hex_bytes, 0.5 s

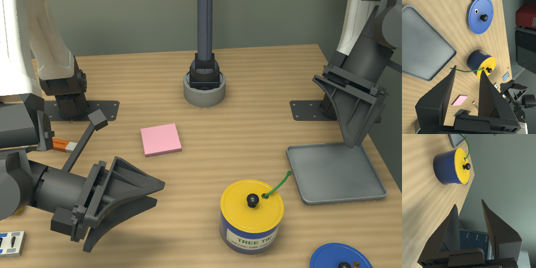R -71 459 330, 94 32 -14, 31 -95 -4, 45. L 246 439 418, -39 82 -42, -56 -57 -61, 45. Camera 1442, 0 71 70, 100 0 0

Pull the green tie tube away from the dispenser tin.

done
